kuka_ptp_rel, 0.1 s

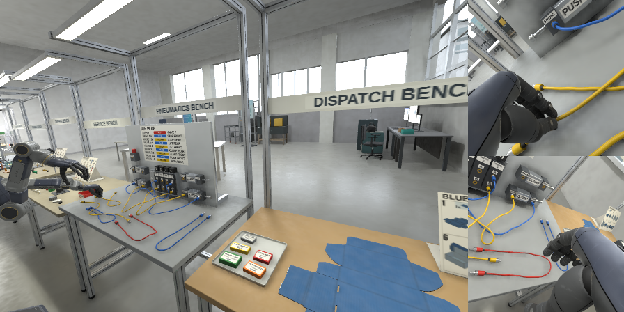R joints 35 33 5 122 -1 -106 -3, 409 -457 1152, 17 -13 -98, 77 -60 21, 70, tips 15 4 125, 21 90 126, 4 90 125, -12 90 121, -28 91 108. L joints -4 38 -41 48 -22 -39 60, 676 25 872, 32 0 -95, -95 0 -32, 0, tips 17 -43 125, 22 -56 127, 4 -55 124, -13 -49 122, -27 -51 109. Torso joints 691. Base. Camera 33 -1653 1416, 83 53 -19, 53 -85 -6

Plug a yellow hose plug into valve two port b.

R: GRIP(70.3)
L: PTP_REL {A1 0.00, A2 -0.06, A3 0.01, A4 -0.14, A5 -0.14, A6 0.17, A7 0.14}
